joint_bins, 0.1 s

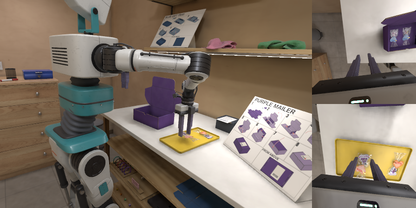R joints 90 62 -114 103 84 -67 -37, 428 -336 45, 0 0 -100, 98 -19 0, 49. L joints 103 50 -100 103 98 -88 52, 460 240 211, 0 0 -100, 0 -100 0, 30. Torso joints 405. Base. Camera -373 -859 459, 71 66 -26, 69 -72 5

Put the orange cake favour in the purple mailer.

131 130 130 130 130 124 128 89 128 128 128 128 128 128 128 60 128 128 128 128
